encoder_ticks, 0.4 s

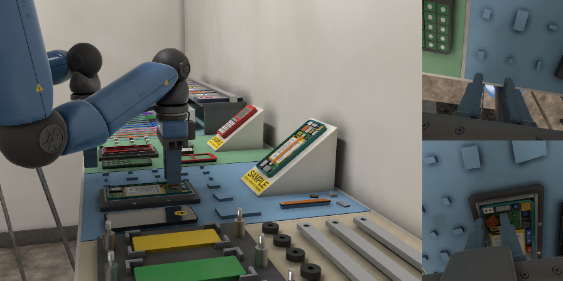R joints -41 2 109 2 -110 40, 353 28 30, 0 4 -100, 2 -100 -4, 23. L joints -26 -39 142 0 -103 -153, 186 162 39, 0 0 -100, 1 -100 0, 30. Torso joints 699. Base. Camera 224 -891 314, 22 95 -22, 97 -23 0
1585,2072,3289,2069,799,2502,23,1749,1604,3661,2050,881,308,30,699,0,0,2048

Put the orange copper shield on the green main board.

1575,2088,3278,2050,777,2505,23,1746,1604,3661,2050,882,310,30,699,0,0,2048
